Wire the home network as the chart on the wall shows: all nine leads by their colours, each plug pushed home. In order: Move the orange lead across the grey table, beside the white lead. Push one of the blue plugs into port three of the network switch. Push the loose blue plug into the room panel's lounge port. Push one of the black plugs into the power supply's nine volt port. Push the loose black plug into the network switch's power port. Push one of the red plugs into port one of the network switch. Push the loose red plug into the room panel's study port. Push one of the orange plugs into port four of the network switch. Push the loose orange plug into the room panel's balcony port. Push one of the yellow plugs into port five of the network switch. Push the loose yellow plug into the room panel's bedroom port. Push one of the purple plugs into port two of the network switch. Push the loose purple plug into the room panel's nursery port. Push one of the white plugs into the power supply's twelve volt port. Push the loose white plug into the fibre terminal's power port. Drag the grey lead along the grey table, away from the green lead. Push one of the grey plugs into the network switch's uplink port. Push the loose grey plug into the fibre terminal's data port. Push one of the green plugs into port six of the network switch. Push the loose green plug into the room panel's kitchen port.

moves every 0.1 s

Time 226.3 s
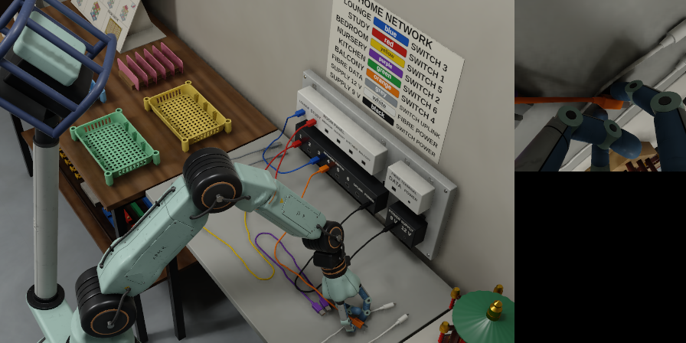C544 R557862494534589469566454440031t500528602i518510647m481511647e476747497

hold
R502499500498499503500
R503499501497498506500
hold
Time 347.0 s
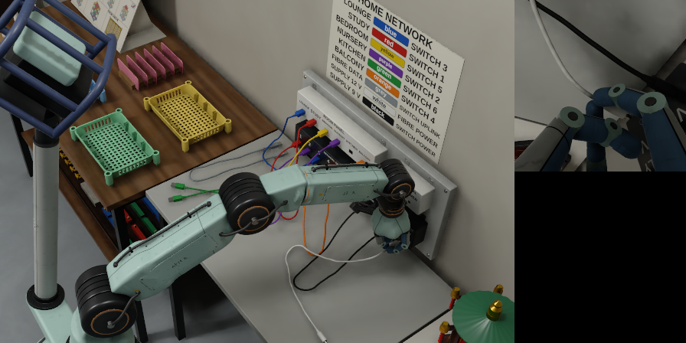C544 R581839533510599505583489555013t500528602i506497640m493497640e493769502

R505501503
hold
R500499500500500499500
hold
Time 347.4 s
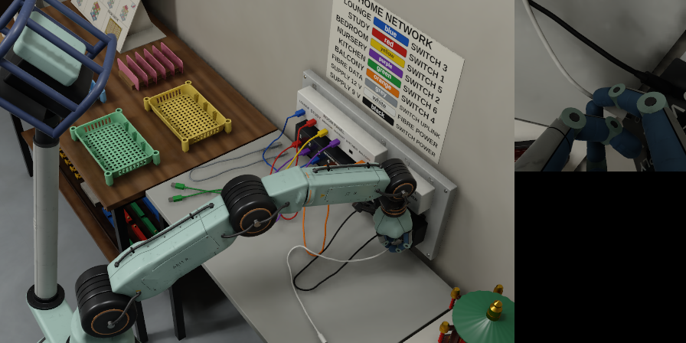C544 R582839534510599506583488554013t500528602i506497640m493497640e494770502

hold
hold
R501498501499499501500
R502497503499498501500
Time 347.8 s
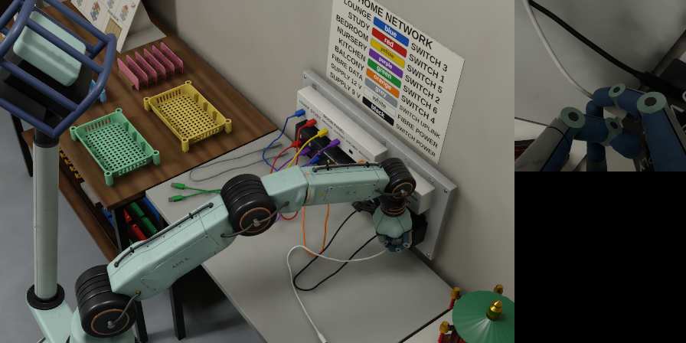C544 R582839534510599505583489555013t500528602i506497640m493497640e494771503

R503499503
R504501501500499501500
R505501501
R505502501
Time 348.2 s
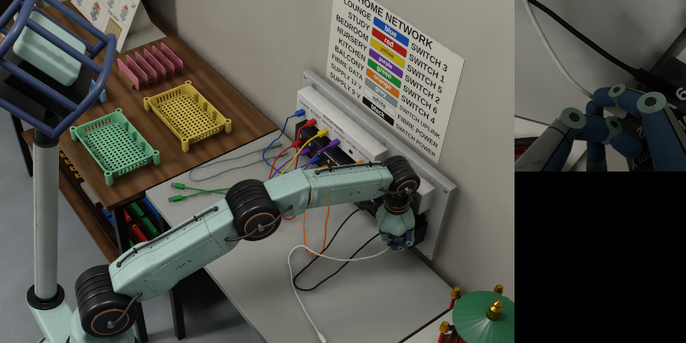C544 R583839535509599505582490556013t500528602i506497640m493497640e496776503

R503500501
R502498501
R502497502501500498500
R502496502503500496500
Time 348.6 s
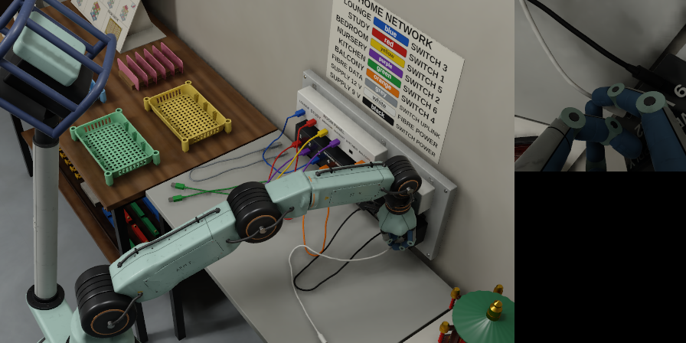C544 R584839535510599506582489556014t500528602i507495640m493496640e497776503

R501495502503500495500
R501495502503500495500
R502496503506500492500
R503498503508499489500
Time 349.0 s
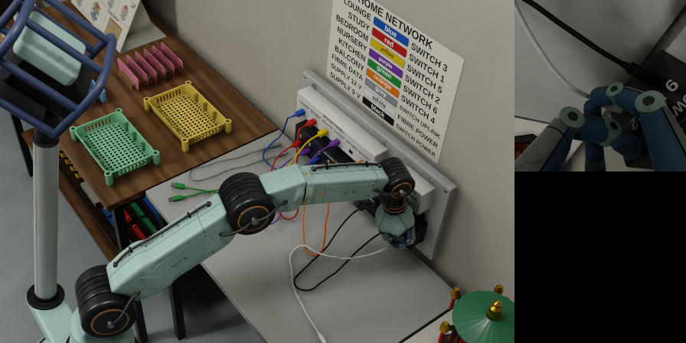C544 R585837536518598512581479555015t500528602i507494639m493495640e492767501

R503498503509499487500m514503494
R504498504509500487500i482503490m514504494
R504498504509500487500i483504491
R505498504509499487500i483506492m515507495
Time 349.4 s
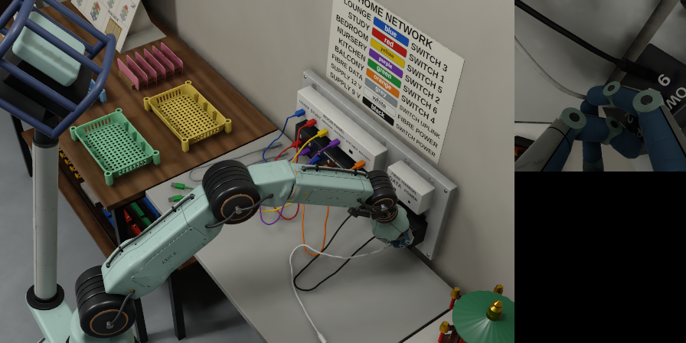C544 R585837537533592522575460552018t500528602i506491638m492492639e484756498

R505498504509499487500
R506499504509500488500
R506499504506500491500
R507498504504500493500
